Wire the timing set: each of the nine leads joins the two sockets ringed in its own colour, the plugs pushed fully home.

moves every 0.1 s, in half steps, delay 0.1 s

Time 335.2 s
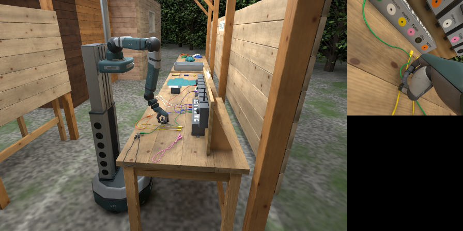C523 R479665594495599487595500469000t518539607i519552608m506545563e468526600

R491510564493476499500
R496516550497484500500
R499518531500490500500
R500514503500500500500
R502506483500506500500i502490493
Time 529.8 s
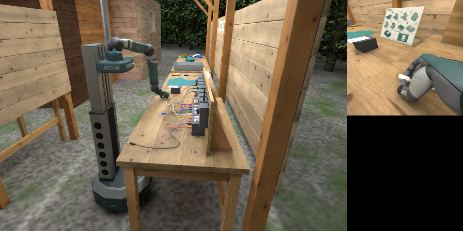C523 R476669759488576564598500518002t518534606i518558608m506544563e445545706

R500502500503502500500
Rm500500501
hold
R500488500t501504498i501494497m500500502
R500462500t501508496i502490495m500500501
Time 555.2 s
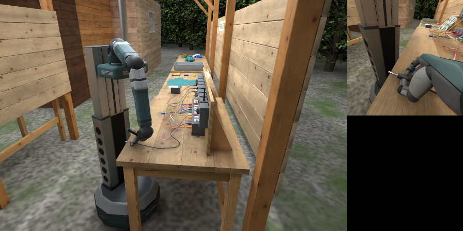C523 R436662524444582510518501598001t518535606i520558608m506544564e449537517

R521412500481514515500t502509496i500491495
R547432501459528528500t502510495i501490494m500501499
R565452502444542536500i501489494
R574466501438554533500
R571474499439562526500
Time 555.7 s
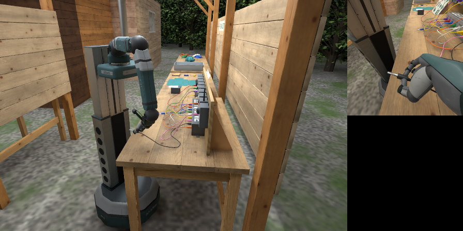C523 R448645524427569500539541583002t518535605i518558608m506545563e459516523

R566476495442568520500
R563476492446572516500
R563476492448576510500
R560474492452578506500
R559472491455580500500
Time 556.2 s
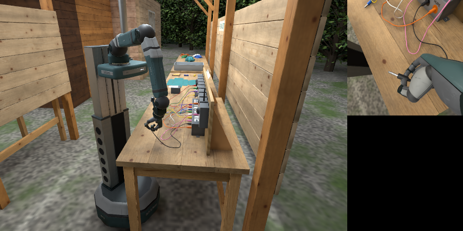C523 R464639524423562515563573526002t518535605i518558608m506545563e464504531

R556472491459582495500
R556472494463584491500
R556474494468584488500
R556472494471586485500
R554472497475586480500
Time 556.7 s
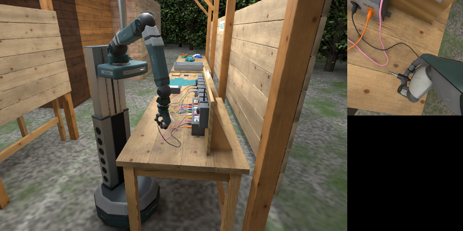C523 R481632523453577544556564448002t518535605i518558608m506545563e463492537

R552472498477586474500
R554474500481586470500
R554474500487584467500
R555476501491582462500
R557478502496582459500
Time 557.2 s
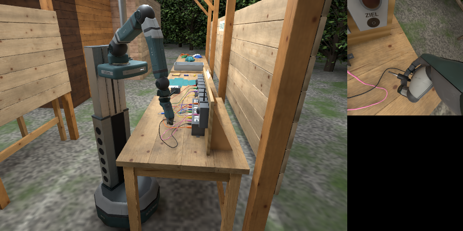C523 R498625522512588545515543411002t518535605i518558608m506545563e463483543

R560486502500570460500
R564500500504550469500
R565512496506528481500
R561520495505512491500
R544518496
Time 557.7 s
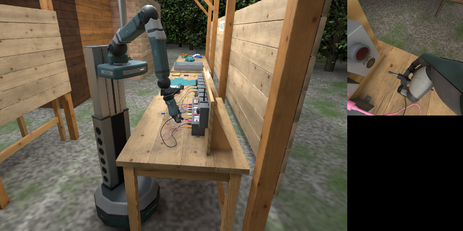C523 R515626522547581536489545411002t518535605i518558608m506545563e469488546

R520510499
R506502500t502506498i502492495
Rt502503500i501495497
hold
Rt501504499
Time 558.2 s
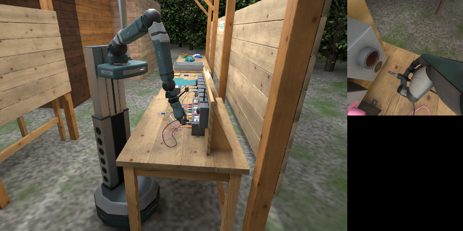C523 R518627521548580536490546412003t519534607i518558608m506545563e470489547

R503500500t501505498
R514504499498502496500
R524506497497502492500
R530508497495502490500
R527506497497500492500
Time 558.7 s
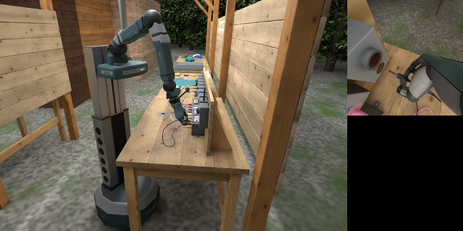C523 R521628521551579534490545411003t519534607i518558608m506545563e472492547

R521504497
R514500499
R507494501
R504490498
R503488497t501506498i501494497
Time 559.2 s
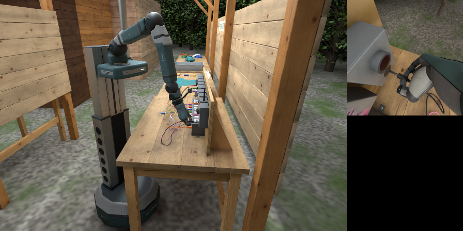C523 R525627521553578533492544411003t519534607i518558608m506545563e473492547

R503492497t501507497i502492496
R505500497t501508496i502491495
R507504498t501509496i502490494
R511504499t501510495i502489493
R513502501t502510496
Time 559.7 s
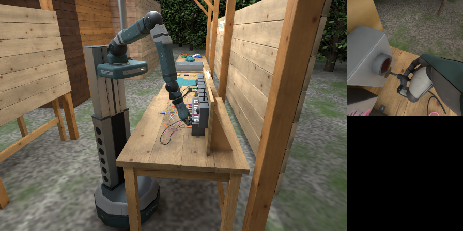C523 R526627520553578533491544411002t518534606i519558608m506545563e473492547

hold
Ri501488493
R507500498500500500500
hold
hold
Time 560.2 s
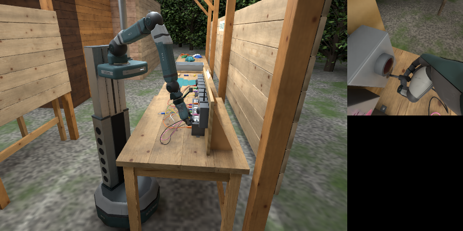C523 R527627520553578533491544411002t518534606i518558607m506545563e473493548

R497502500
R489502501499500499500
R483502501
R480500501t501507498i502492496
R486500501499500501500t500504499i501495497
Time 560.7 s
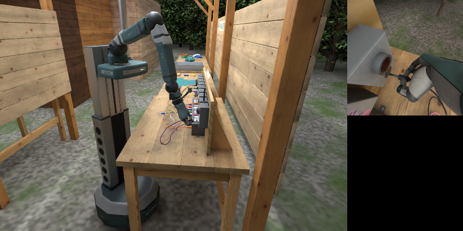C523 R524627521554578533491544410002t519534606i518557607m506545563e473492547

R494500500
hold
R500500500500500500500
R500500500500502497500
R507506501495510482500
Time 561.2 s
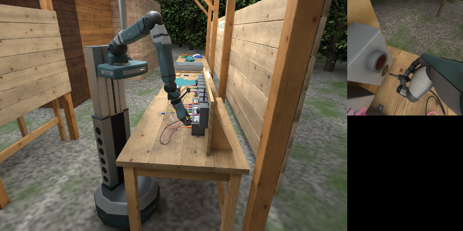C523 R523627521554578533492543410003t519534607i518557607m506545563e472492547

R511512502491516468500
R513512501493512475500t500505498
R514504499
R508498499500502497500
R504496501
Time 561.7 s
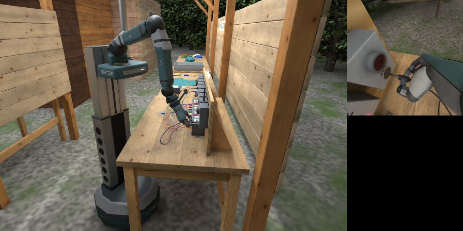C523 R526629520568569525491541409003t519534607i518558607m506545563e475497547

R503492500t501506498i501494497
R503492497t501505498
R503496497t501506497
R505502497t501508497i501492496
R507502498t501509496i502491495
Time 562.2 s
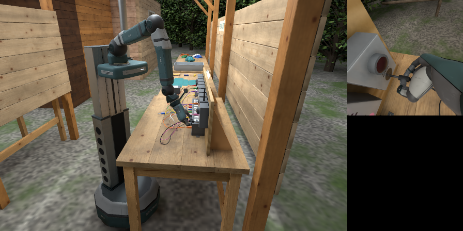C523 R527628520568569524491541409002t519534606i518558607m506545563e474496547

R507502501t502510496i502490495
R507500501t502511495i502489494
R508500499500500500500
R507500498
hold
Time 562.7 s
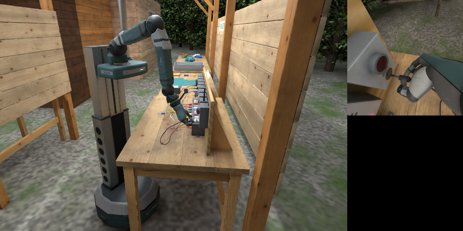C523 R527628520568569525491541410002t518534606i518558607m506545563e475496547

R506500500
R500500500
R493498499
R490496499
R493492499499498501500t501507497i501492495
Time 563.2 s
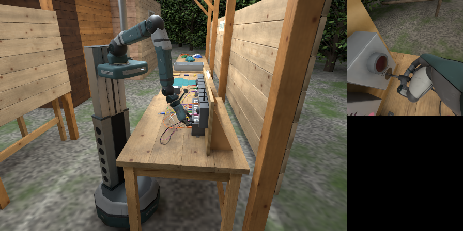C523 R526628520568569524491541409002t519534606i518557607m506545563e474496547

R500494500t501504499i501495497
R508496499500500500500
hold
R504498501
R500494500
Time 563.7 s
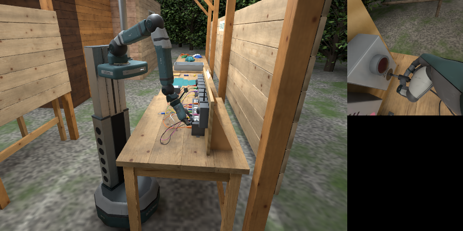C523 R527627520568569524491541409003t519534607i518558607m506545563e474495547

R500490500
R501496499
R504502498
R504504498500500500500
R504502501
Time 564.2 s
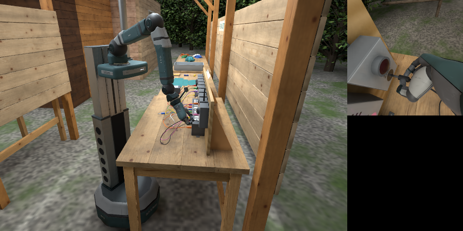C523 R527626520568569525491541409003t519534607i518558607m506545563e474495547

hold
hold
hold
R504500498
R506500500
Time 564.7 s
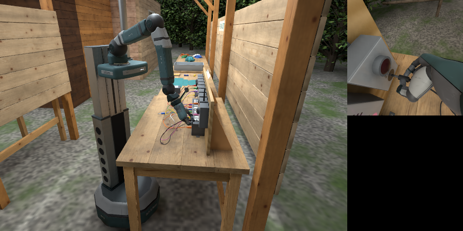C523 R528626520568569525491541409003t519534607i518558607m506545563e474495547

hold
hold
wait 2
R501500499500500500500t500506497i501494497
R501502501t500510495i502491495m500500501
R501504501t500512494i502489494
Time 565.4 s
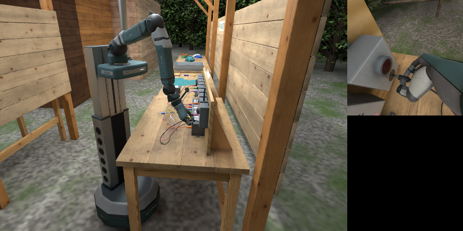C523 R529626520568569525491541409002t519534607i518558607m506545563e474495547

R504502501t501512494
R508500499m500500499
R513498501i503488493
R514498499500500500500t501514493i503486491
R517498499t502516491i502483488
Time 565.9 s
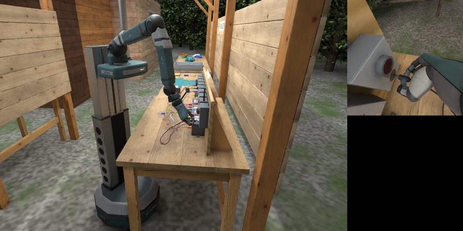C523 R530627520568569525491542410002t519535606i523559609m506545563e475496548

R518498500500500500500t503518489i499480485
R517498499t505521487i504477483
R515498498500500500500t505524485i506476482
R518500497
R521500497500500500500
